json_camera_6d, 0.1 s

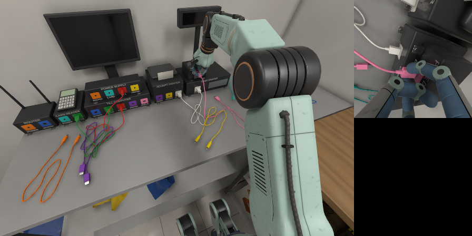R 111 -230 714, -10 38 92, -17 -92 36, 24, tips 0 29 102, 9 -8 140, -19 -4 144. Base. Head -21 47. Camera 491, 0 -68 -73
{"arm": {"position": [0.111, -0.230, 0.714], "rotation": [-0.981, 0.121, -0.153, -0.170, -0.916, 0.364], "gripper": 0.024, "thumb": [0.000, 0.029, 0.102], "index": [0.009, -0.008, 0.140], "middle": [-0.019, -0.004, 0.144]}, "base": [0.000, 0.000, 0.000], "head": [-0.360, 0.820]}

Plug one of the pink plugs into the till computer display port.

{"arm": {"position": [0.110, -0.234, 0.717], "rotation": [-0.980, 0.123, -0.155, -0.172, -0.920, 0.352], "gripper": 0.009, "thumb": [0.000, 0.028, 0.102], "index": [-0.010, -0.003, 0.131], "middle": [0.009, -0.002, 0.133]}, "base": [0.000, 0.000, 0.000], "head": [-0.360, 0.820]}
